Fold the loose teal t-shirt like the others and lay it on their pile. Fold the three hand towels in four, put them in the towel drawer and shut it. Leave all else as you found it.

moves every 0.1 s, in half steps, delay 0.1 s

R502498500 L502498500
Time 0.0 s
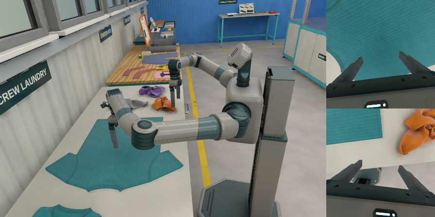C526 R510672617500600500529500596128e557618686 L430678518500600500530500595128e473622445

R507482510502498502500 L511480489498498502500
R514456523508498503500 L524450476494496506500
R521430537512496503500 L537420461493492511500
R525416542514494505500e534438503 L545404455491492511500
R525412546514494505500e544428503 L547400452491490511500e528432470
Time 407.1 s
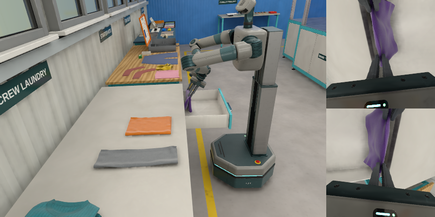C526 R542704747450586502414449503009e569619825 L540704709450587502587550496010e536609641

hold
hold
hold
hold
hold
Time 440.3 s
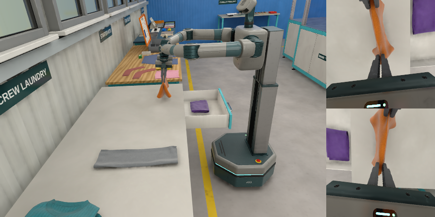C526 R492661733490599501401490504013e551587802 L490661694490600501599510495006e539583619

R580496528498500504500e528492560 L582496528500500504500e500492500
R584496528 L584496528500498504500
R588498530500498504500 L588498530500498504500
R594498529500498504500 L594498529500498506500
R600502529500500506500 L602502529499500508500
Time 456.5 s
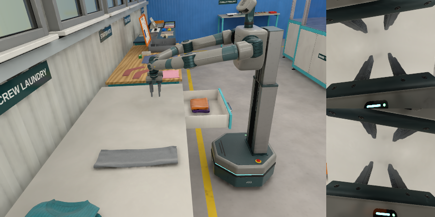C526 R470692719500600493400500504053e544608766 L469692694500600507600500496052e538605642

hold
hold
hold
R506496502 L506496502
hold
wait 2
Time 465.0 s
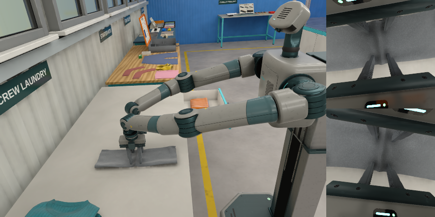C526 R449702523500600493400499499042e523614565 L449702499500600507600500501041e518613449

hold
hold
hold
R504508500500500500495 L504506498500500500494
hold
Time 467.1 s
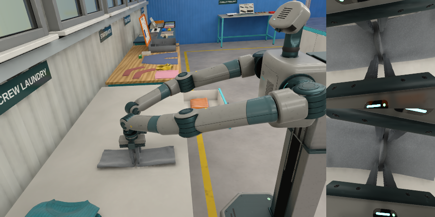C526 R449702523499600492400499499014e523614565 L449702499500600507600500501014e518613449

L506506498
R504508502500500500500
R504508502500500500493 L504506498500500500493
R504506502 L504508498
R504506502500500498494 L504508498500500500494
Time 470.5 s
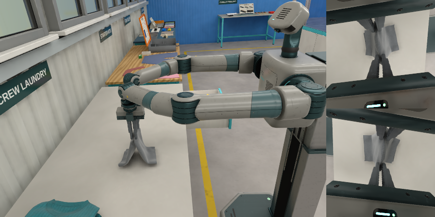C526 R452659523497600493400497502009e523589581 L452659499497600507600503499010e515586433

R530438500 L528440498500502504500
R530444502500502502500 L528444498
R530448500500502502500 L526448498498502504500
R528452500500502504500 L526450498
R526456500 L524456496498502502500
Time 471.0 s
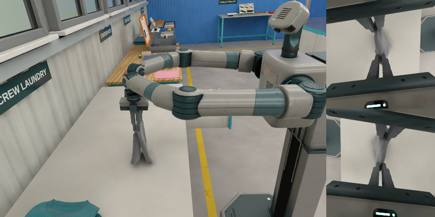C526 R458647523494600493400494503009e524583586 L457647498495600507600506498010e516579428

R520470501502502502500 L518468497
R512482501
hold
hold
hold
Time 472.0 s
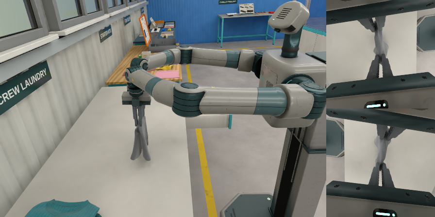C526 R460642523493600493400494504009e525581588 L459642498494600507600506497010e517577426

hold
hold
hold
hold
hold
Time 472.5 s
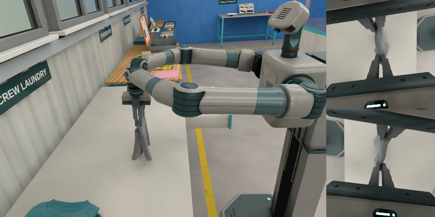C526 R460643523493600493400494504009e525581588 L459642498494600507600506497010e517577426

hold
hold
hold
hold
B500496500
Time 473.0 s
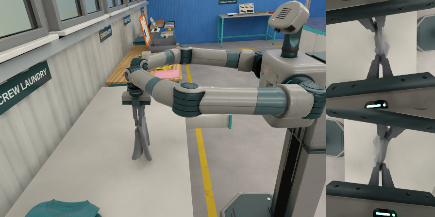C526 R460643523493600493400494504009e525581588 L459642498494600507600506497010e517577426

B499489500
B498481500
B498475500
B498468500
B497462501
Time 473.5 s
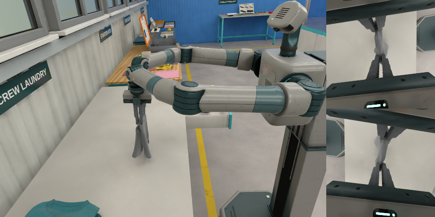C526 R462642531493600494400494504009e526581598 L460642506494600508600506497010e518577437

B496456501
B495451500
B495446500
B495441501
B495437501
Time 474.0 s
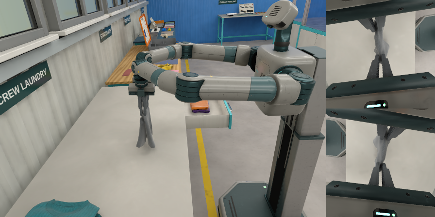C526 R465642556493600494400494504009e529581625 L464642531494600508600506497010e522577463

B495434500
B494431500
B494428501
B494426501
B494426500
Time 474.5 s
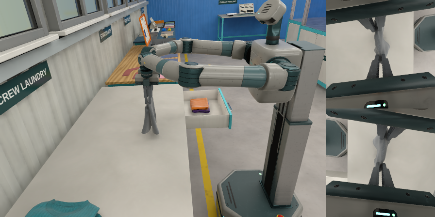C526 R469643592493600494400494503009e534581661 L468642567494600507600506497010e526577500

B493426500
B494426500
B494427501
B494429501
B494431500
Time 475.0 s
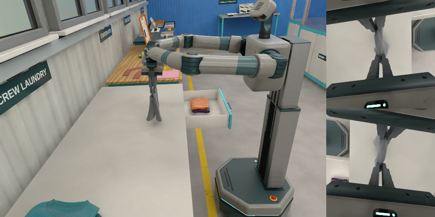C526 R474643631493600493400494503009e538581700 L473642606494600507600506498010e531577538

B494434500
B495438501
L504500496 B495442501
B496447500
B496452500
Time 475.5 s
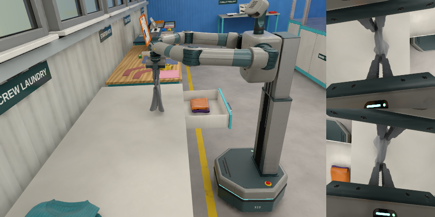C526 R478643664493600493400494503009e542581732 L477642639494600507600506498010e535577570

B496458500
B497464500
B498470500
B498476501
B498483501
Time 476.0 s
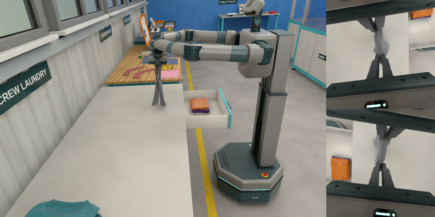C526 R480642684493600493400494503009e544581750 L479642659494600507600506498010e537577588

B499491500
hold
hold
R502498496500500500500 L502498496
L504498500500500500500
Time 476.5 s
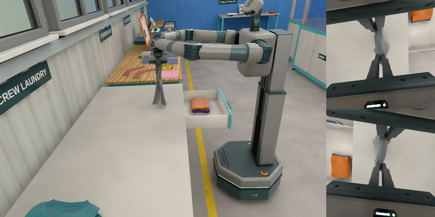C526 R480643686493600493400494503009e544581752 L480642662494600507600506498010e538577590

hold
hold
hold
hold
hold
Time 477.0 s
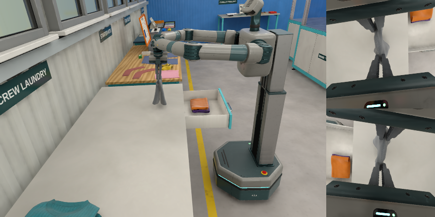C526 R480642686494600493400494503009e544581752 L480642662494600507600506498010e538577590

hold
R524496502 L522498500500500502500
R544496503500500502500 L542496501
R560494502500500504500 L558494502500500504500
R566492501500502504500 L566492501
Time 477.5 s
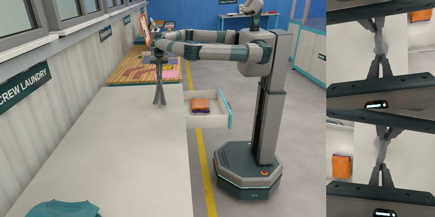C526 R484643687493600493400493503009e545581756 L483643662493600507600507498010e538576587

R570494501 L570494503500500504500
R570496501500502502500 L570496501e506488473
R574498501500500502500 L572496503500502504500e508488471
R576496498500500504500e514490533 L576496500
R580496498e514490531 L580496500500502504500
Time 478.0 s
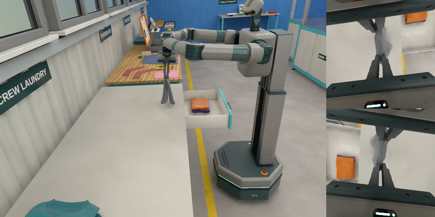C526 R497642687490599493401490504009e549580765 L497642663490599508599510498010e540574579

R584496498500502504500 L582496498
R586496498500502504500 L586498498500500504500
R586496498500502504500 L588498498500500504500
R590500495500500504500 L590500497498500506500
R596504495500500506500 L594504495498500506500
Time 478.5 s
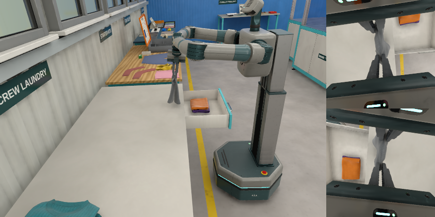C526 R514642686486599494401487505009e552578771 L513642662487599508599513498010e542572574

R604514492501500508500 L602514492498500506500
R606526492501502510500 L606526490501500508500e505500484
R600540491501502508500 L600538491501500508500
R585548490501500508500 L585548490501500510500
R560556492501500510500 L560556494501500510500
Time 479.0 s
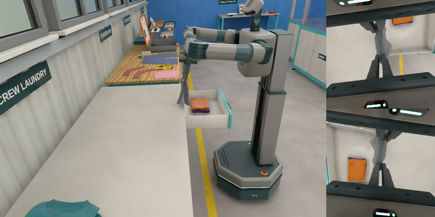C526 R534646685480598494402480505009e552581773 L533646661481598508598519498010e542572571

R534562496501500510500 L536564495501500510500
R516572499501500512500e494546494 L516572499501500510500
R506578500499500512500e496552496 L508580499501500512500
R504582500499502512500 L504580500501498512500
R502582500499502512500 L504580500501498512500
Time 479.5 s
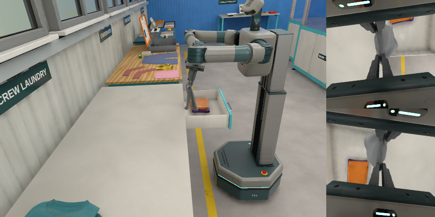C526 R539660684473596495404474505009e551590771 L538660660474596508596526498010e540582573

R498572500501502514500 L498572500501500514500
R494566500501500516500 L492568501501500514500
R488562501501500516500 L486564499501500516500
R480558499501500516500 L480558499501498516500
R472556500501502514500 L474554500501498516500
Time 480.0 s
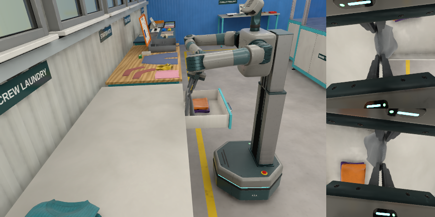C526 R538675684465593495407465506009e551601770 L537675660465593508594535499010e540593575

R472550500501502514500 L472550500499498514500e499536510
R478534502 L480536501
R490518501 L490518501500500506500
R496504500498500504500
hold
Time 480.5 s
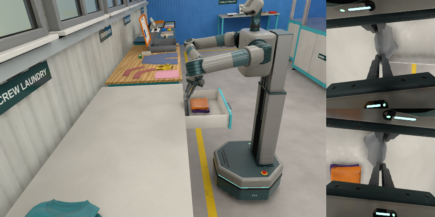C526 R533683684458591496409459506009e552607769 L532683661459591508591541500009e540598577

R502498500
hold
hold
hold
R500500500 L500498500
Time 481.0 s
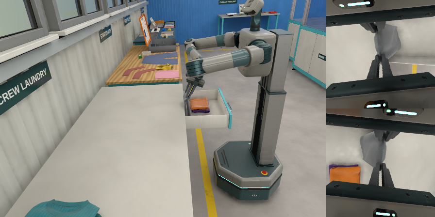C526 R533683684458591495409458507009e552607770 L532683661459591508591542500009e540598576

L498498500
hold
hold
L502498500
hold
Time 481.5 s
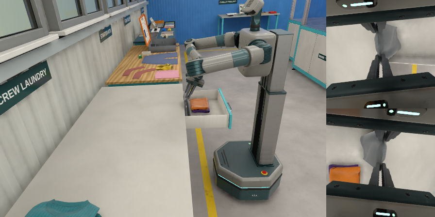C526 R533684684458591495409458507009e552607770 L532683661459591508591542500009e540598576

hold
hold
hold
hold
hold
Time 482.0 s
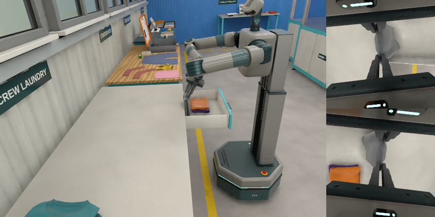C526 R533684684458591495409458507009e552607770 L532683661459591508591542500009e540598577

hold
hold
hold
hold
hold
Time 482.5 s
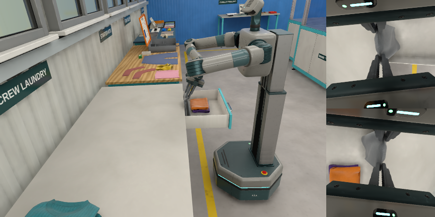C526 R533684684458591495409458507009e552607770 L532683661459591508591542500009e540598577

hold
hold
hold
hold
hold
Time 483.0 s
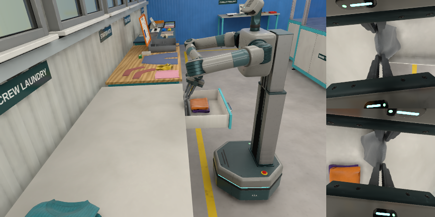C526 R533684684458591495409458507009e552607770 L532683661459591508591542500009e540598577

hold
hold
hold
hold
hold
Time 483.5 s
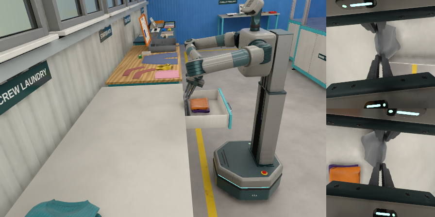C526 R533684684458591495409458507009e552607770 L532683661459591508591542500009e540598577

hold
hold
hold
hold
hold
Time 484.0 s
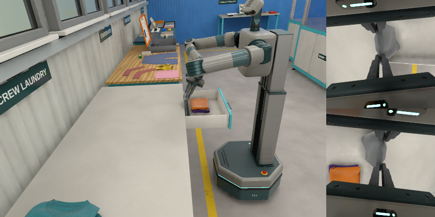C526 R533684684458591495409458507009e552607770 L532683661459591508591542500009e540598577

hold
hold
hold
R508508501 L508510501
R514518501 L514520503
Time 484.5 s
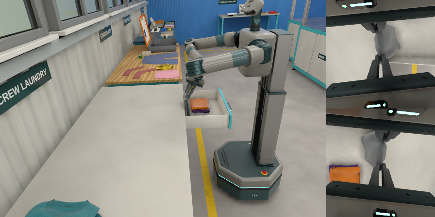C526 R533684684458591495409458507009e552607770 L532683661459591508591542500009e540599577

R522526502 L522528502498500502500
R526524500 L528526502
R534522499 L534522499
R540518499502500502500e497516490 L540518499
R546514499 L546514497
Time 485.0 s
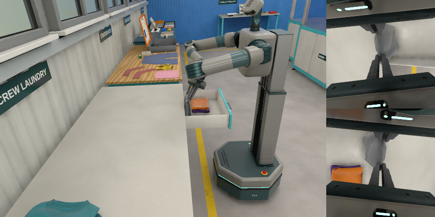C526 R537688685458591495409458507009e553612769 L536689661458590508591542499009e540604579

R550512498 L552512498
R556516498500500500500 L554516496
R558520498500500498500 L556520498500500498500
R556524498 L556524498e501530514
R556530498500500496500 L556530498500500496500e503532516
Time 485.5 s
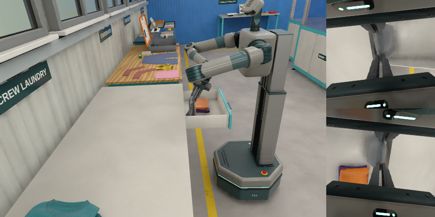C526 R548692684458591495409458506009e553617767 L547692661458591508591542499009e540610582

R556536498500500496500 L556534498500500496500
R554538498500500494500 L556538498500500494500
R554540498 L554540498500500494500
R552540498500500494500 L552542498500500494500
R552540496 L550542496
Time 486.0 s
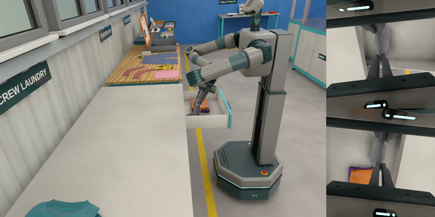C526 R558700684461592495408461506009e555626764 L557700660461592507592539499009e541619585

R548538496500500496500 L548540498500500496500
R546538497 L546538497
R544536499500500496500e511532489 L544536499500500496500
R540534499 L542534499
R538534499 L538532499
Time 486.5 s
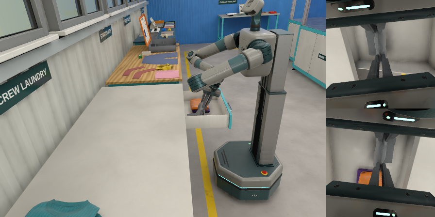C526 R567708683463593495407464507009e557634762 L566708660464593507593536499009e544628588

R536532497500500498500 L536532497500502498500
R534530497 L532530498e508524505
R532528498500500496500 L530528498500500496500
R528524500 L528526498
R520518501 L522518498
